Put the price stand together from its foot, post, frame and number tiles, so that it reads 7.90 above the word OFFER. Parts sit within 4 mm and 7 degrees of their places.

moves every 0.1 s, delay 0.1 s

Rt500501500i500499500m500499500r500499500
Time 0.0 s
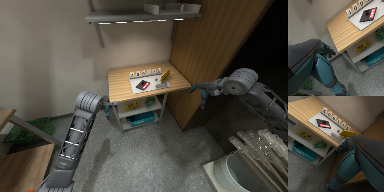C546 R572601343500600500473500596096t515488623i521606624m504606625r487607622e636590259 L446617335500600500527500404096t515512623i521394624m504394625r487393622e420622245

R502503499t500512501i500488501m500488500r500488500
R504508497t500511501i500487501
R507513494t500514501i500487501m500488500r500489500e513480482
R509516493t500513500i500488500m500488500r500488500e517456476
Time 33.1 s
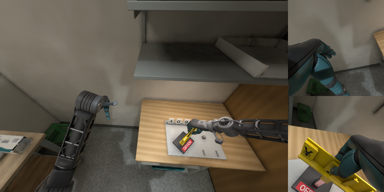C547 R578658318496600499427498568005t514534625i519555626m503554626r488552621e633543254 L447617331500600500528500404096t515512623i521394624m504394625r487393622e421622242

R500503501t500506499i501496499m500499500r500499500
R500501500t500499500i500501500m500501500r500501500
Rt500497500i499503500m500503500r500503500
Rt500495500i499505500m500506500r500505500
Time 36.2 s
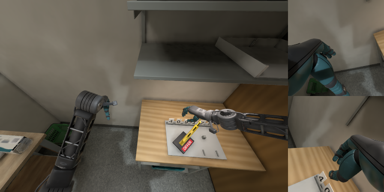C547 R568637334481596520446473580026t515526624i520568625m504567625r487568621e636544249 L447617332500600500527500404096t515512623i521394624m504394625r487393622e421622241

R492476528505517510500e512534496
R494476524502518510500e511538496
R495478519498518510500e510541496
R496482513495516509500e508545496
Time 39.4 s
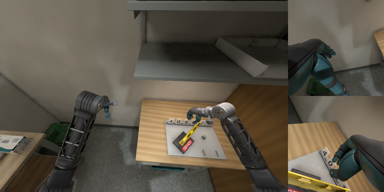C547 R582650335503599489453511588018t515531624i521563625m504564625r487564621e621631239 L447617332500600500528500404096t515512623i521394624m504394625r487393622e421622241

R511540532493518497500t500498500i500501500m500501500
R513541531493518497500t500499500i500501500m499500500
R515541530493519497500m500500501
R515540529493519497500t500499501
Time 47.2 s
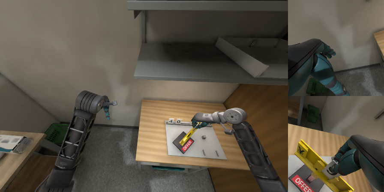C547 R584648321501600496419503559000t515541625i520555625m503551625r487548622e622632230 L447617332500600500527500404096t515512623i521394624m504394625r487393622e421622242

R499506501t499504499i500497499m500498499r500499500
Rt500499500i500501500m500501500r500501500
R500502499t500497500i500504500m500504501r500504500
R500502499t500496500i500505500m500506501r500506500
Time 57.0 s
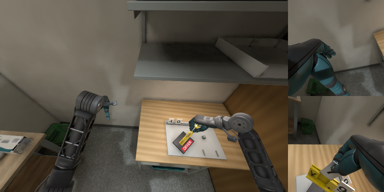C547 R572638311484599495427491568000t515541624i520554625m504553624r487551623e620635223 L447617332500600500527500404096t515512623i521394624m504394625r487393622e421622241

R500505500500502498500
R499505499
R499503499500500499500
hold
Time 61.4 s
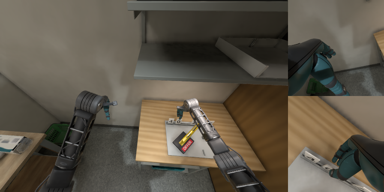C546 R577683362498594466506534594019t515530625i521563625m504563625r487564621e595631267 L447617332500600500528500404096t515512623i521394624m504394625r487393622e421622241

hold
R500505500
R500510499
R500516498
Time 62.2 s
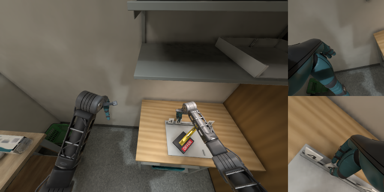C547 R577692361498594466506534594010t515534625i521560625m504559625r487561621e594633266 L447617332500600500527500404096t515512623i521394624m504394625r487393622e421622241

R500502500t500505500i500495500m500495500r500496500
Rt500505500i500495500m500494500r500496500
Ri500495500m500497500r500495500
Rt500506498i500499499m501498499r500492500
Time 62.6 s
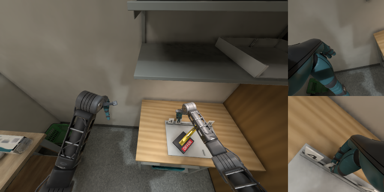C547 R577693361498594466506534594001t515538625i521555626m503554626r487556621e594633266 L447617332500600500527500404096t515512623i521394624m504394625r487393622e421622241

Rt501513496i500496498m501497498
R500500500t502518493i499493496m501495497r500496500
R500496500t502520492i499491496r501497499
R500490500m500494497r501496498
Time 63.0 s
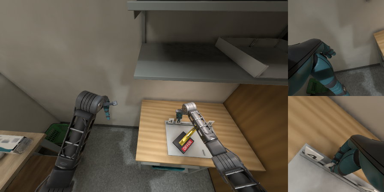C547 R577693361498594466506534594000t515540625i521554625m504554626r487552623e594633266 L447617332500600500527500404096t515512623i521394624m504394625r487393622e421622241

R500480500r501495498
R501471499501500500500
R503464494502497501500r501496498
R505460488503493501500
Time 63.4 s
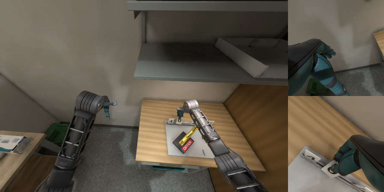C546 R577683361498595468505532594000t516541624i521555625m504553625r487550622e596632265 L447617332500600500527500404096t515512623i521394624m504394625r487393622e421622241

R508458482505489502500i499489496r500498499
R511458477507485503500
R514457474509482504500
R515457473510480505500
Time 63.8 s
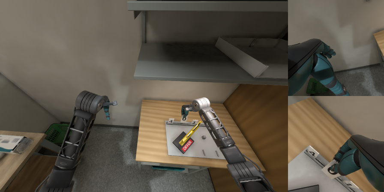C546 R581665353500597476487524596000t516542624i520556625m504553625r487549621e607632257 L447617332500600500527500404096t515512623i521394624m504394625r487393622e421622241

R516457473510478506500e527495471
R517457473509478507500t500517494i500488496e522496473
R518458472509478508500
R520460472508478508500
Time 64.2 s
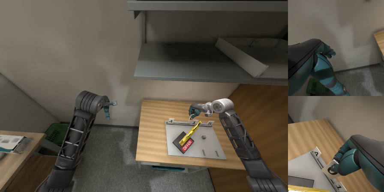C547 R587650343498599489460509591000t516542624i520556626m504553625r487549621e619630245 L447617332500600500527500404096t515512623i521394624m504394625r487393622e421622241

R520465474507480508500
R518472478505483508500
R514482483504487506500
R510489489502492504500
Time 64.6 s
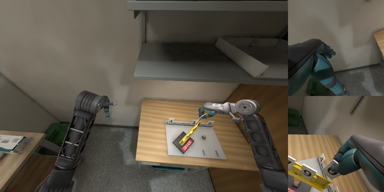C547 R595634331488599499433493574000t516541625i521555626m504553625r487549621e624628237 L447617332500600500527500404096t515512623i521394624m504394625r487393622e421622241

R505495495501496502500
R502498499
hold
R500501500499500500500
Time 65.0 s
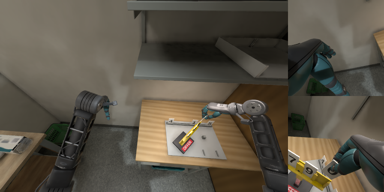C547 R596632329486599500430490570000t516541625i521555626m504553625r487549621e624629236 L447617332500600500527500404096t515512623i521394624m504394625r487393622e421622241

hold
R500502500498498500500
R501504500496495500500i500488495m500496498
R501505501496494500500
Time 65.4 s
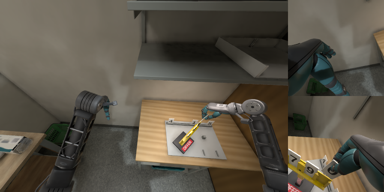C547 R596632329486599497428492569000t516541625i521555626m504553625r487549621e624628236 L447617332500600500527500404096t515512623i521394624m504394625r487393622e421622242

R501504501496495500500
R500505500497496500500
R500506500
R499505501
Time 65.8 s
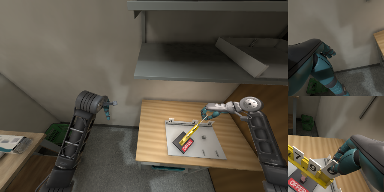C546 R597634329486599491423495564000t516541625i522555626m503553625r487550622e625626239 L447617332500600500527500404096t515512623i521394624m504394625r487393622e421622241

R498504502500499500500
R498504503
R499504503
R500505502500501500500t499517493m501497499
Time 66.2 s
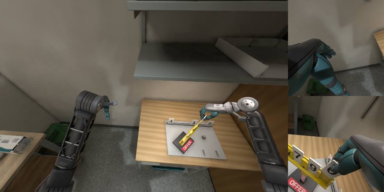C547 R596636330487599491423495563000t516541625i522555626m503553625r487550622e625626240 L447617332500600500527500404096t515512623i521394624m504394625r487393622e421622241

R500506501500503500500
R501506501500504499500
R501505501500503499500
R500505500500502498500
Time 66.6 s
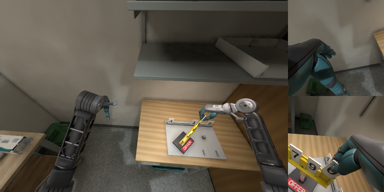C547 R596639331487599492425496566000t516541625i522555626m504553626r487550622e624627239 L447617332500600500527500404096t515512623i521394624m504394625r487393622e421622242

R499505499
R499503499500500499500
R500500500
hold
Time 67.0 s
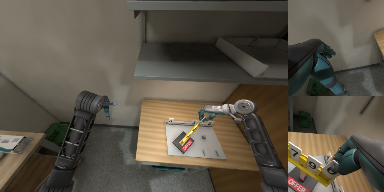C547 R596640331489599492426497567000t516541625i522555626m504553626r487550622e624627238 L447617332500600500527500404096t515512623i521394624m504394625r487393622e421622242

hold
R499502499502500498500
R497504498503499496500
R495506497504499493500
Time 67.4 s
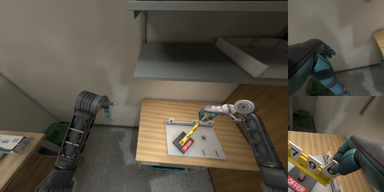C546 R596640331490599493426497567000t516541625i522555626m504553626r487550622e624627238 L447617332500600500527500404096t515512623i521394624m504394625r487393622e421622241

R494508497505499492500m500496498r501496498
R496512497504500494500
R498515499502500497500
R500516500
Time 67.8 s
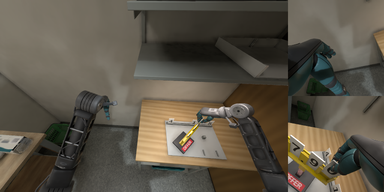C547 R595645329500600499425501566000t516541625i522555626m504553625r487550621e624629234 L447617332500600500527500404096t515512623i521394624m504394625r487393622e421622242

R501516501
R500515501499501499500
R500511501t499513495i499491496m500498499r501498499
R500505501t500504499i499497499m500499500r500499500
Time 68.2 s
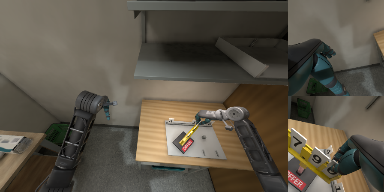C547 R595651330501600498426502567000t516541625i522555626m504553625r487550621e623630233 L447617332500600500528500404096t515512623i521394624m504394625r487393622e421622242

Rt500499500i500501500m500501500r500501500
R500501499t500497500i500503500m500504500r500503500
Rt500496500i501505500m500506500r500505500
Rt499489499i500511500m500512500r500514500
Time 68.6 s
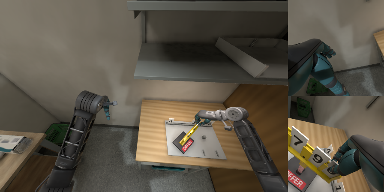C546 R595652330501600498426502567002t516538625i522557625m504554625r487552621e623630232 L447617332500600500527500404096t515512623i521394624m504394625r487393622e421622241

Rt499491499i500507500m500512500r500512500
Rt500494500i499503500m500506500r500508500
Rt500499500m500501500
Rm500498500
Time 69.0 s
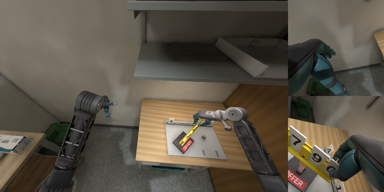C547 R595652330501600498426502567021t515529624i521564626m504566625r487564622e623630232 L447617332500600500527500404096t515512623i521394624m504394625r487393622e421622241

hold
hold
hold
hold
R500496500
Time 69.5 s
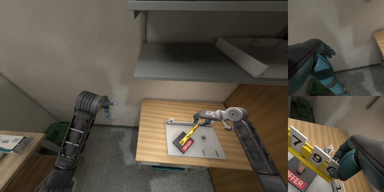C547 R595652330501600498426502567019t515530624i521564626m504564625r487564622e623630232 L447617332500600500527500404096t515512623i521394624m504394625r487393622e421622241

R500491500
R501485498
R503480495t500494500i500506500m500506501r500507500
R507479487t500489500i500510500m500511501r500511500
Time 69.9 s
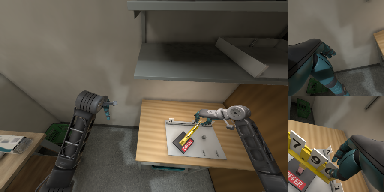C547 R595648330501600498426502567019t515530624i521564626m504564625r487564622e624630233 L447617332500600500527500404096t515512623i521394624m504394625r487393622e421622241

R510480480
R512485474m500505500
R513490474
R510494480
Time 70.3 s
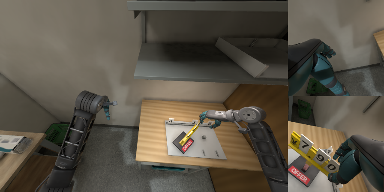C547 R599640321501600499426502567040t515519624i521574626m504574626r487575622e626629228 L447617332500600500527500404096t515512623i521394624m504394625r487393622e421622241

R506496487
R503498494
hold
hold
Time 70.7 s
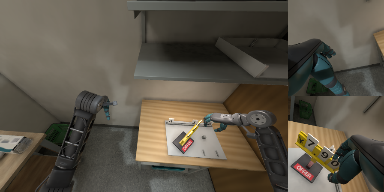C547 R602638316501600499426502567040t515519624i521574626m504574626r487575622e626630223 L447617332500600500527500404096t515512623i521394624m504394625r487393622e421622241

hold
hold
hold
hold
